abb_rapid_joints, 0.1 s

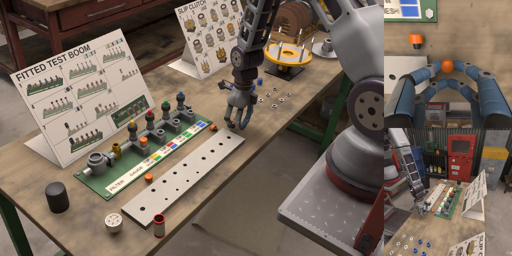R joints 21 48 120 1 12 66, 657 -162 828, 0 1 -100, 4 -100 -1, 17, tips 19 -17 146, 18 16 146, -18 5 142, -18 -7 142. Torso joints 504. Base. Camera 162 734 1576, 48 -63 -61, -78 -63 3
MoveAbsJ [20.9,47.7,120.4,1.1,12.2,66.1], vmax, fine, tool0;
g_MoveTo 16.7;
Set_thumb [18.8,-17.0,145.9];
Set_index [18.4,15.7,145.8];
Set_middle [-18.4,5.2,141.6];
Set_ring [-18.4,-6.6,142.3];
Set_torso [503.8];
Set_base [0.0,0.0,0.0];

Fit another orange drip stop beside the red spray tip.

MoveAbsJ [18.0,45.5,120.3,0.9,14.5,69.2], vmax, fine, tool0;
g_MoveTo 2.1;
Set_thumb [18.7,-3.4,140.9];
Set_index [18.4,-2.5,138.1];
Set_middle [-18.4,-2.2,138.1];
Set_ring [-18.4,1.6,139.3];
